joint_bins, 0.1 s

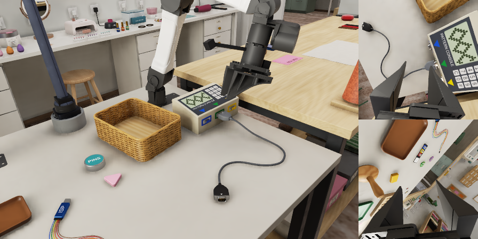R joints -32 -42 144 35 57 14, 291 -324 126, 78 16 -61, 28 78 56, 75. L joints -24 18 89 81 69 33, 359 339 125, 3 -38 -92, -85 48 -23, 52. Camera 844 -187 448, -70 52 -49, 61 79 -4

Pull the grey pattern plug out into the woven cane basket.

128 128 128 128 128 128 255 131 132 123 131 133 117 177
